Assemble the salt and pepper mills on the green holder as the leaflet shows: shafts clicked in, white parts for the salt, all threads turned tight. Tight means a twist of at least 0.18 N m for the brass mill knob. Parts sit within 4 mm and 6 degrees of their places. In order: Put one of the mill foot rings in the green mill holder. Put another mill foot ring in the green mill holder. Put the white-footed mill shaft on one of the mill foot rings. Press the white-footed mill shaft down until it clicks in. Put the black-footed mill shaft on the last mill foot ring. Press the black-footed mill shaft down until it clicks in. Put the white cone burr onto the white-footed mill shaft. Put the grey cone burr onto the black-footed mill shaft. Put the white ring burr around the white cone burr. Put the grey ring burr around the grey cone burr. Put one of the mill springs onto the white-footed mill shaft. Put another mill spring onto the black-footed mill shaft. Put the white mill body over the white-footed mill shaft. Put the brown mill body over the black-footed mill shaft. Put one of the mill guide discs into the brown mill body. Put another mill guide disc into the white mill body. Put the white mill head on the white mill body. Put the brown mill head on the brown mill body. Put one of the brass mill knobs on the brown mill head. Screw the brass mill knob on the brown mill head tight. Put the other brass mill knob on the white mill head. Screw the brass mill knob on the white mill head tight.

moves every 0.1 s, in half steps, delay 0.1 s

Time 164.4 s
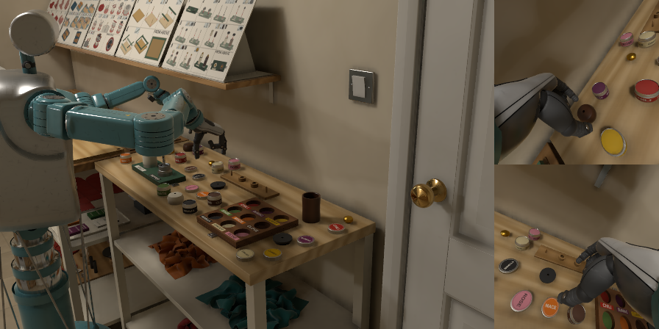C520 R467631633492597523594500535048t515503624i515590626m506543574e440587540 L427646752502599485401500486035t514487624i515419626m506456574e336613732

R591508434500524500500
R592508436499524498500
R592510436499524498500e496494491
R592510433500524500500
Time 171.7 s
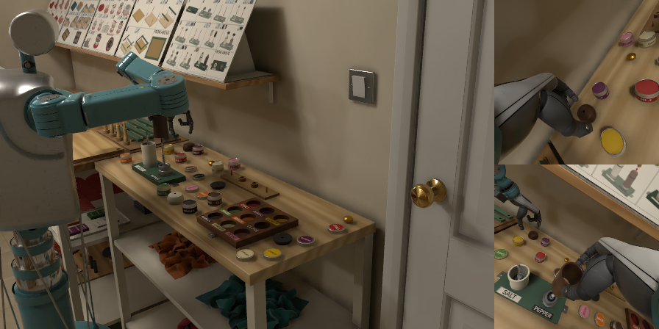C520 R421608672487597520584500554030t515515624i515577625m506545563e445574587 L427646752502599485401500486035t514487624i515419626m506456574e337613732

R500558500
R501572502
R500580500e502540496
R499580498e500538497
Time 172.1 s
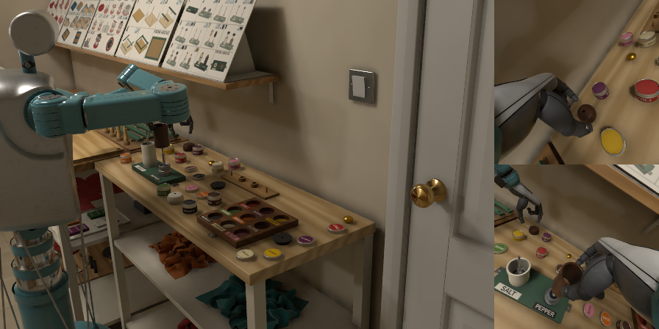C520 R421619672487597520584500554030t515515624i515577625m506545563e445580586 L427646752502599485401500486035t514487624i515419626m506456574e337613732

R500566500
R500552500
R500540500
R500534500t499508499
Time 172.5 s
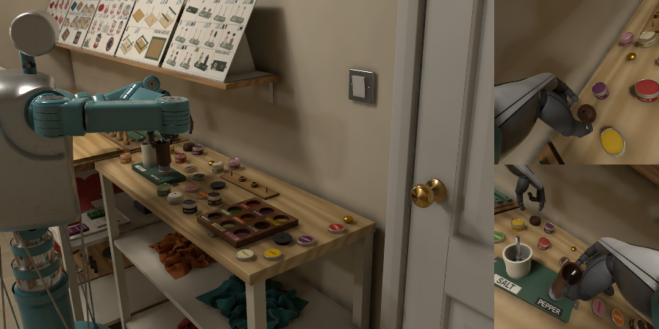C520 R421634672487597520584500555030t515515624i515577625m506545563e445588586 L427646752502599485401500486035t514487624i515419626m506456574e337613732

R500530500
R500524500
hold
R500504500
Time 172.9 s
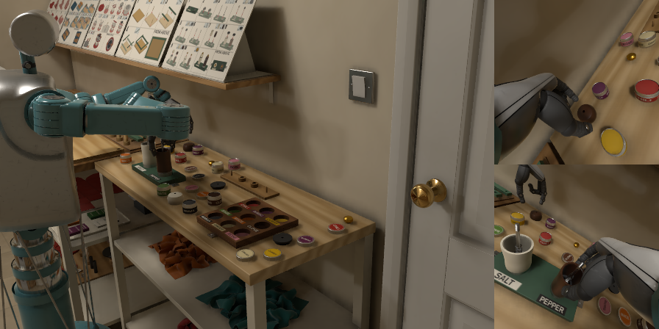C520 R421640672487597520584500555030t514515624i515577625m506545563e444592586 L427646752502599485401500486035t514487624i515419626m506456574e337613732

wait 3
R500498500t501504500i501496500
Rt499500500i500499500
R500498500t500499500i500501500
R500496500t500498500i500502500
